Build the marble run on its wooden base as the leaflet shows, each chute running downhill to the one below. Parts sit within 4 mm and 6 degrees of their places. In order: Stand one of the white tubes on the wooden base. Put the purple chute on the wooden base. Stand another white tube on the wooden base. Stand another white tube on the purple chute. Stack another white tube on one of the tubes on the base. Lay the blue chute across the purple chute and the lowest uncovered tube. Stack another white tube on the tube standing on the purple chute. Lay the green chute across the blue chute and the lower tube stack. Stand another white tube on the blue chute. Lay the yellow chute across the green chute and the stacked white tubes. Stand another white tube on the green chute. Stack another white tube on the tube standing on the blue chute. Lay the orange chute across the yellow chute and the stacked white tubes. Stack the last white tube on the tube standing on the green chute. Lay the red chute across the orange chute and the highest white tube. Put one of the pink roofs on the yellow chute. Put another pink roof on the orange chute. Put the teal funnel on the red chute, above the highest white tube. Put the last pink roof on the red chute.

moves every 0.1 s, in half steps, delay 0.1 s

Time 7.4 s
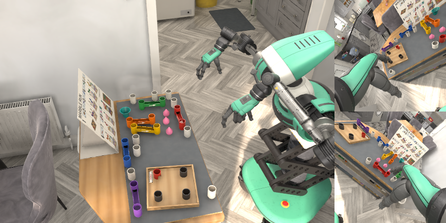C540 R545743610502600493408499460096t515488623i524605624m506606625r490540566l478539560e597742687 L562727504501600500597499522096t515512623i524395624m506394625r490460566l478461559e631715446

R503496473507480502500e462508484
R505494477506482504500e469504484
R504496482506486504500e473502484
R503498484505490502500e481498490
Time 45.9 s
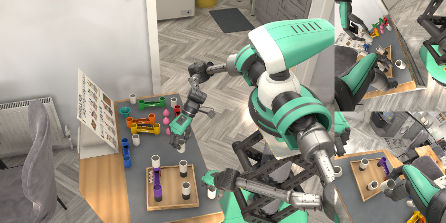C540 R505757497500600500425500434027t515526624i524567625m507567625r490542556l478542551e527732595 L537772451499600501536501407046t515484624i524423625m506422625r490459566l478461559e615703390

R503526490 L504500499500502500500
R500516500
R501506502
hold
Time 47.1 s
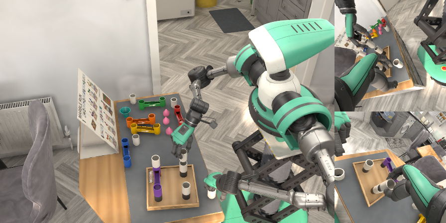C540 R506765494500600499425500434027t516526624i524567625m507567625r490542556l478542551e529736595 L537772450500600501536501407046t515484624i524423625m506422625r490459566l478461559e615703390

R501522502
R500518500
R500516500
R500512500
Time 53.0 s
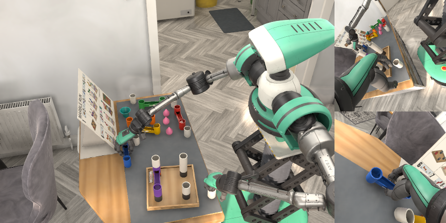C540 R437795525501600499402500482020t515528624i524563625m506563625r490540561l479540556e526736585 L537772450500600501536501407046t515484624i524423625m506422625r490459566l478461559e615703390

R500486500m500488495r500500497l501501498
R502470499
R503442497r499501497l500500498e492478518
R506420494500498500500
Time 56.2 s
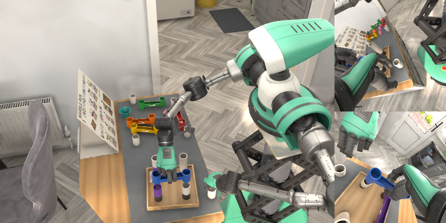C540 R494763463500600500507500400020t516528624i524563625m506563625r490542556l478542551e521729563 L537772450500600501536501407046t515484624i524423625m506422625r490459566l478461559e615703390

R498512501497500499500
R498526501497500497500
R498532501496500495500
R500526500
R500520500
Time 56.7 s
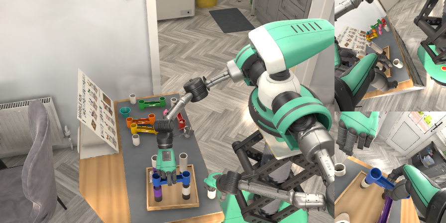C540 R493768463503600497507497400020t516528624i524563625m506563625r490542556l478542551e523731563 L537772450500600501536501407046t515484624i524423625m506422625r490459566l478461559e615703390

R502518499
R502516499
R500514500
R500510500
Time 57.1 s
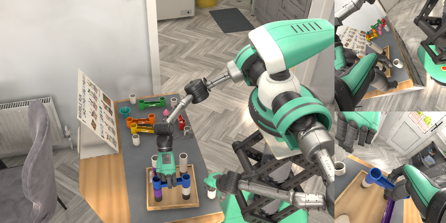C540 R493772463503600497507497400020t516528624i524563625m506563625r490542556l478542551e523733563 L537772450500600501536501407046t515484624i524423625m506422625r490459566l478461559e615703390

R500508500
hold
R501502502
hold
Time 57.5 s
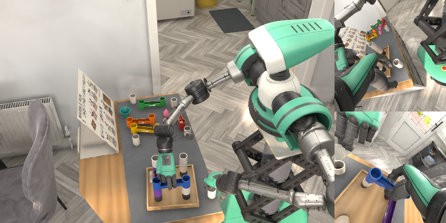C540 R493773463503600497507497400022t515527624i524564626m507564625r490542556l478542551e523733563 L538772450500600501536501407046t515484624i524423625m506422625r490459566l478461559e615703390

hold
Rt503523492i498488496m500491496
Rt501510498i499495499m500496499
R500500500t500499500i500501500m500501500
Ri500501500
R500500500t500498500i500502500m500502500
R501496502t500498500i500502500m500502500
R501486502t500496500i500505500m500505500
R501472502t500495500i500507500m500507500r500498503l500499501
R501456510t500496500r500498506l501498505
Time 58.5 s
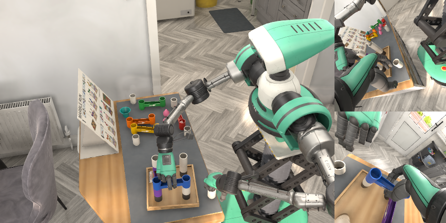C540 R493771463503600497507497400029t515524624i524568626m507568625r490542556l478542551e523732564 L537772450500600501536501407046t515484624i524423625m506422625r490459566l478461559e615703390

R505446526t500499500i500502500m500502500r500499505l500498504
R512452557500502500500t500495500i500505500m500505500r500500503e492488560
R520466586502504499500i500505500m500505500r500500502l500499505
R523480606502506499500r500500502
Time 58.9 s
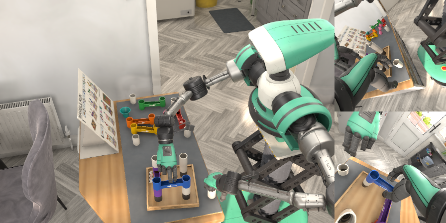C540 R495762471502600497506497400040t515519624i524574626m507574625r490541561l478539555e522730575 L537772450500600501536501407046t515484624i524423625m506422625r490459566l478461559e615703390

R524490610502508499500r500500502
R523496613502508499500r500500502
R526502614502508499500r500500502
R526506614502508499500r500500502
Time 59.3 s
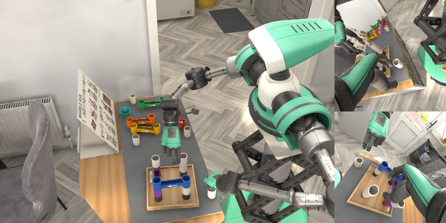C540 R499760493501600498501498400046t515516624i524577626m507577625r490541564l478539559e527732597 L537772450500600501536501407046t515484624i524423625m506422625r490459566l478461559e615703390

R526508614501508497500
R523512613501506497500
R523514613502506499500
R523518613502508499500e573456597
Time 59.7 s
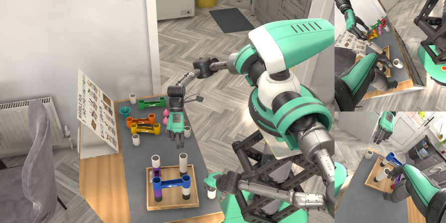C540 R504762516501600498495498400046t515516624i524577626m507577625r490541565l478539559e540729618 L537772450500600501536501407046t515484624i524423625m506422625r490459566l478461559e615703390

R523518613502508499500
R523522613502508499500
R524526610502508499500
R523534606502508499500
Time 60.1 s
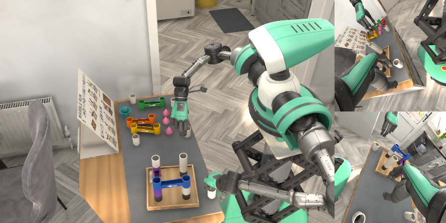C540 R509766539500600499490499401046t515516624i524577626m507577625r490541565l478539559e557716635 L537772450500600501536501407046t515484624i524423625m506422625r490459566l478461559e615703390

R520538599502506499500
R516544581502504499500
R511544560
R506538534
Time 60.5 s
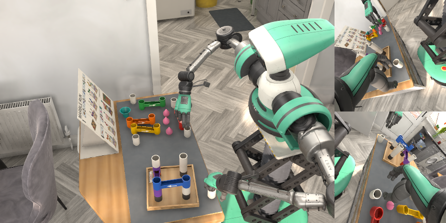C540 R513774557500600499486499401046t515516624i524577626m507577625r490541565l478539559e568702642 L538772450500600501536501407046t515484624i524423625m506422625r490459566l478461559e615703390

R503528514
hold
R500504500
hold
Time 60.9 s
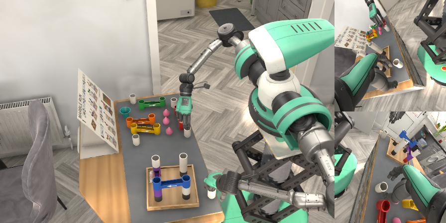C540 R513779560501600499486500401046t515516624i524577626m507577625r490541565l478539559e568703642 L537772450500600501536501407046t515484624i524423625m506422625r490459566l478461559e615703390

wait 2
R501516496
R502532493
R502548493
R501550497t500503500i500496500m500497500
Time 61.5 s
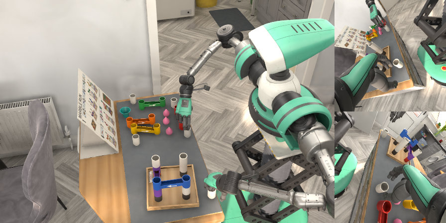C540 R513783559501600499486500401046t515516624i524577626m507577625r490541565l478539559e566706641 L537772450500600501536501407046t515484624i524423625m506422625r490459566l478461559e615703390

R502542499t500505500i500494500m500495500
R502528499t500505500m500495500
R500514500t500505500i500494500m500495500
R500506500t500504500i500494500m500495500
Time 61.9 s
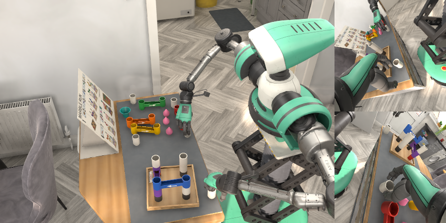C540 R513791559501600499485499401036t515521624i524571626m507572625r490541565l478539559e565710640 L537772450500600501536501407046t515484624i524423625m506422625r490459566l478461559e615703390

Rt500504500i500494500m500495500
Rt500504500i500494500m500495500
Rt500501500i500498500m500499500
Rt500511497i499495498m500496498r500500499l501501499
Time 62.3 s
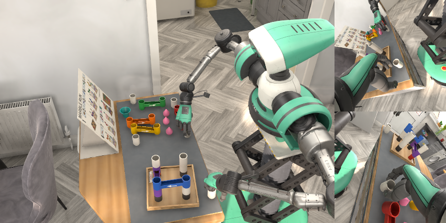C540 R513791559501600499485499401030t515522625i524566626m507568626r490541565l478539559e565710640 L537772450500600501536501407046t515484624i524423625m506422625r490459566l478461559e615703390

Rt501521494i498491496m499492496r500500497l501500497
Rt502527491i498488495m499488495
Rt503525492r500500497l501500497
Ri498487497m500488496r500500497l501501497
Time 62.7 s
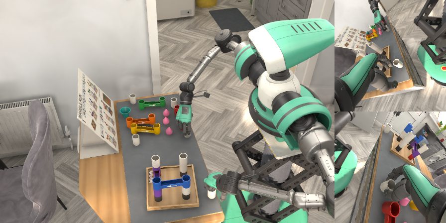C540 R513791559501600499485500401027t515525624i524565625m506568625r490541562l479539557e565710640 L537772450500600501536501407046t515484624i524423625m506422625r490459566l478461559e615703390

R500498500
R500488500r500500497l500500498
R499474496i498486496r500501497l500500498
R491458480
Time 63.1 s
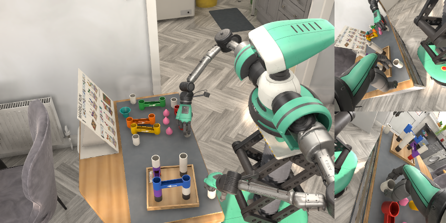C540 R513789559501600499486499401027t515525624i524566626m506568625r490541559l479539554e566709640 L537772450500600501536501407046t515484624i524423625m506422625r490459566l478461559e615703390

R480444461
R466438440r499501498l500501499
R459436427
R455438421e438554458
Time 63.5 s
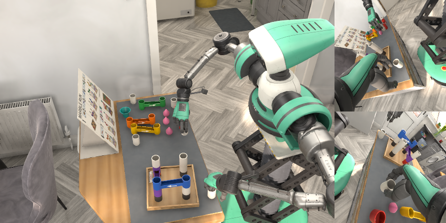C540 R507777548501600500486500401027t515525624i524565626m506568625r490542557l479540552e560716637 L538772450500600501536501407046t515484624i524423625m506422625r490459566l478461559e615703390

R454440419r500501499l500501499
R455442416
R455444416
R453444415
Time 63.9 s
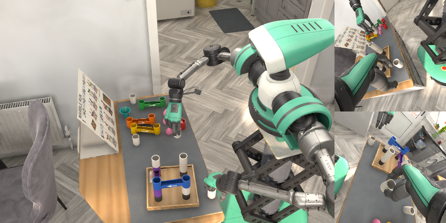C540 R498766531501600500486500401027t515525624i524565626m506568625r490543556l478541551e545725625 L537772450500600501536501407046t515484624i524423625m506422625r490459566l478461559e615703390

R453446415
R453446415
R453448415
R453450415
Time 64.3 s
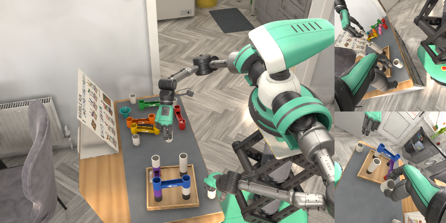C540 R488755514501600500486500401027t515525624i524565626m506568625r490543556l478541551e531727607 L537772450500600501536501407046t515484624i524423625m506422625r490459566l478461559e615703390

R453454415e446478413
R454458419
R459468426
R469488443
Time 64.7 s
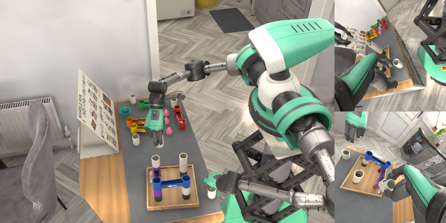C540 R479746497501600500486501401027t515525624i524565626m506568625r490543556l478541551e521723590 L537772450500600501536501407046t515484624i524423625m506422625r490459566l478461559e615703390

R478508463
R488518483
R496520495
R500514500
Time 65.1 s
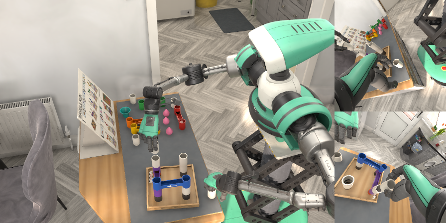C540 R476749492501600500486500401027t515525624i524565626m506568625r490543556l478541551e520723584 L537772450500600501535501407046t515484624i524423625m506422625r490459566l478461559e615703390

hold
hold
hold
R503512501498500501500
R503526501496500499500
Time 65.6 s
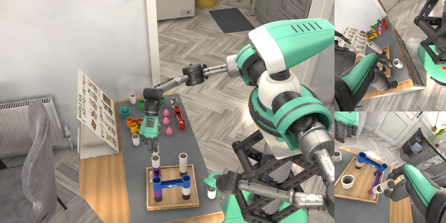C540 R476750492500600499486500401027t515525624i524565626m506568625r490543556l478541551e520724585 L537772450500600501536501407046t515484624i524423625m506422625r490459566l478461559e615703390

R501530502
R500526500
R500522500
R500520500
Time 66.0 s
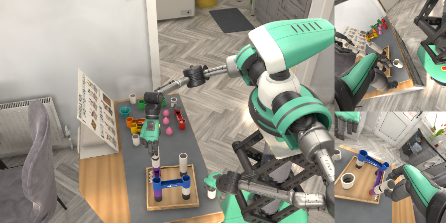C540 R477756492501600498486498401027t515525624i524565626m506568625r490543556l478541551e522727585 L537772450500600501536501407046t515484624i524423625m506422625r490459566l478461559e615703390

R500514500
R503512501
R503510501
R501510502
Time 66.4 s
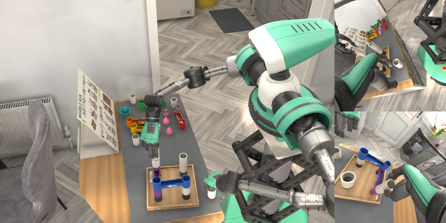C540 R477759492501600498486498401027t515525624i524565626m506568625r490543556l478541551e522728586 L537772450500600501536501407046t515484624i524423625m506422625r490459566l478461559e615703390

R500506500
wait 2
Rt501518495i498489497m500491497
R500502500t500506499i499496499m500497499
Rt500499500i500501500m500501500
R500500500t500499500i500502500
Rt500499500i500502500m500502500
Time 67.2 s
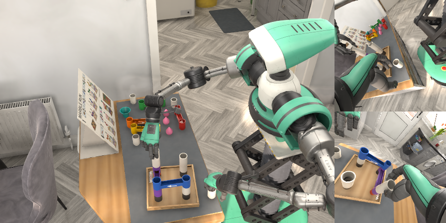C540 R477759492501600498486498401031t515523624i524567626m507569625r490543556l478541551e522728586 L538772450500600501536501407046t515484624i524423625m506422625r490459566l478461559e615703390

R500498500t500498500i500502500m500502500
R500488500t500495500i500507500m500506500r500499501l500499501
R501472502t500493500i500509500m500507500r500499504l500499504
R501456510t500496500m500505500l500499503
R500448523t500499500i500502500m500501500r500499507l501499506
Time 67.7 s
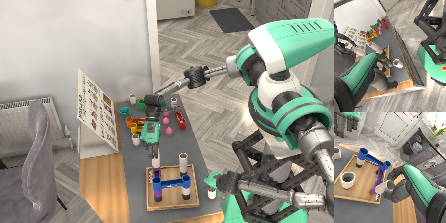C540 R477756492501600498486498401043t515518624i524575626m507575625r490542558l478540553e522727586 L537772450500600501536501407046t515484624i524423625m506422625r490459566l478461559e615703390

R500456553500496500500t500499500i500502500m500501500r500499505
R502474582500492500500r500499505l501499504e514490563
R503494605499488498500r500500502l500500502e525496576
R504504611499486498500r500500502e531498576
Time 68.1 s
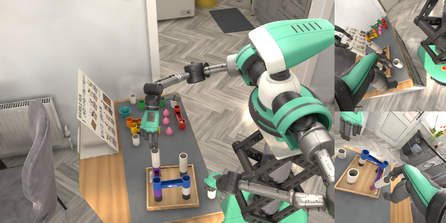C540 R477749504500600498489498401046t515516624i524577626m507577625r490540565l479539559e524725597 L537772450500600501536501407046t515484624i524423625m506422625r490459566l478461559e615703390

R504510613500484500500l500500501
R504516613502484499500
R504518613502484499500
R504520613502482499500
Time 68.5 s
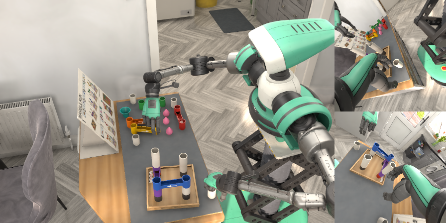C540 R477751527500600498500498400046t515516624i524578626m507577625r490541566l479539560e532725611 L538772450500600501536501407046t515484624i524423625m506422625r490459566l478461559e615703390

R504520613502482499500
R502522612501484497500
R504524611501484497500
R504524611502484499500
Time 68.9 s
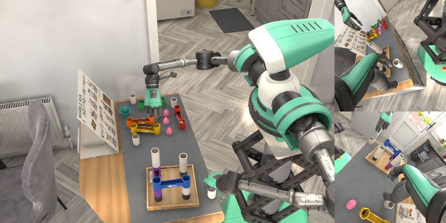C540 R478755550501600498512498401046t515516624i524578626m507577625r490541566l479539560e540723621 L537772450500600501536501407046t515484624i524423625m506422625r490459566l478461559e615703390

R504524611502484499500e532482535
R504526611502484499500
R504528611502484499500
R505528609502484499500
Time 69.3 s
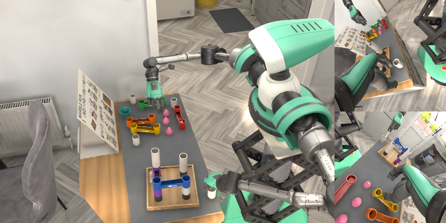C540 R478760572501600498523498403046t515516624i524578626m507577625r490541566l479539560e546720627 L537772450500600501536501407046t515484624i524423625m506422625r490459566l478461559e615703390

R503528609502484499500
R505530609502484499500
R505530609502484499500
R504532607503484501500
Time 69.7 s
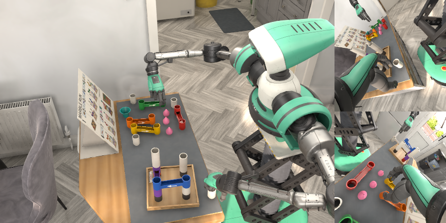C540 R479766595501600499534498406046t515516624i524578626m507577625r490541566l479539560e548719629 L537772450500600501536501407046t515484624i524423625m506422625r490459566l478461559e615703390

R503534605503484501500
R503536599502486499500
R502536584502490499500
R501534563502494499500
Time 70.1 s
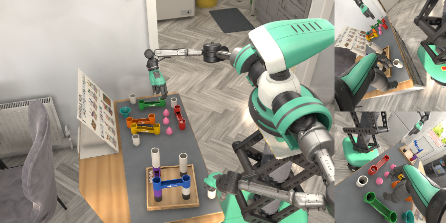C540 R479773615501600498543498410046t515516624i524578626m507577625r490541566l479539560e545720627 L537772450500600501536501407046t515484624i524423625m506422625r490459566l478461559e615703390

R501528538503496501500
R500522517
R500512506
hold
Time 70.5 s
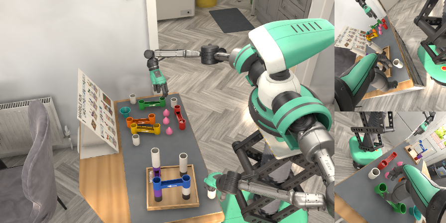C540 R479779623500600499545499411046t515516624i524578626m507577625r490541566l479539560e544721625 L537772450500600501536501407046t515484624i524423625m506422625r490459566l478461559e615703390

hold
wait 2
R499516498
R501532497499500498500
R501546497
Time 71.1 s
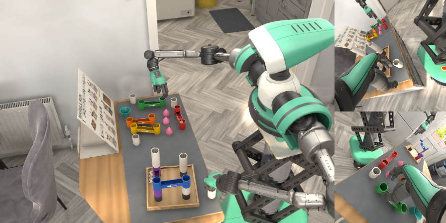C540 R479781622500600499545499411046t515516624i524578626m507577625r490541566l479539560e543722624 L538772450500600501536501407046t515484624i524423625m506422625r490459566l478461559e615703390

R502546499t500503500i500496500m500497500
R501540497t500505500i500494500m500495500
R500528500i500494500m500495500
R500514500t500504500i500493500m500495500
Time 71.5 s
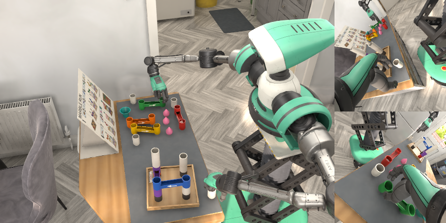C540 R479790622501600499545498411040t515519624i524573626m507574625r490541566l479539560e541725621 L537772450500600501536501407046t515484624i524423625m506422625r490459566l478461559e615703390

Rt500504500i500493500m500495500
Ri500493499m500495500
Rt500504500i500493499m500495500
R500500500t500499500i499499499m500495500
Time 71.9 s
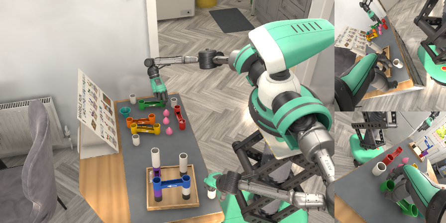C540 R479791622501600499545498411031t515522624i524567626m507568625r490541566l479539560e541725621 L537772450500600501536501407046t515484624i524423625m506422625r490459566l478461559e615703390

Rt500501500i499499500m500499500
Rt501511498i499495499m500497499r500500499l500500499
Rt502522495i499490498m499493497r500500497l501500497
Rt502524494i499488497m499490496
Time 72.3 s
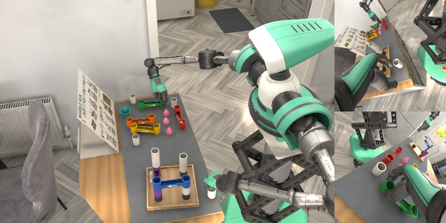C540 R479791622501600499545499411029t515522624i524566626m507566626r490541566l478539559e541725621 L537772450500600501536501407046t515484624i524423625m506422625r490459566l478461559e615703390

Rt502524493i498487496m499489495r500500497
R500498500t502524493i498486496m500488495r500500497l501500497
R500488500
R501472496t502525493r500500497e512486515
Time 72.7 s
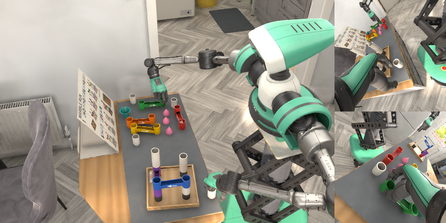C540 R479791622501600499545499411027t515523624i524565626m506566625r490540562l479539556e541725621 L537772450500600501536501407046t515484624i524423625m506422625r490459566l478461559e615703390

R505456473500504500500r500500497l500500498e529482532
R509446448500508500500l500500498
R512444421501518502500t503527492r500501497l500500498
R515448405499528503500
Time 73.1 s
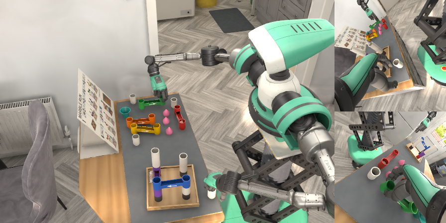C540 R481782615501600500542499409027t514523624i525564626m507566625r490540559l479539553e548721629 L537772450500600501536501407046t515484624i524423625m506422625r490459566l478461559e615703390

R519452393498534501500
R519456391498536501500t504527492m499487496r499501499l500501499
R518460390496538501500
R519462391496538501500
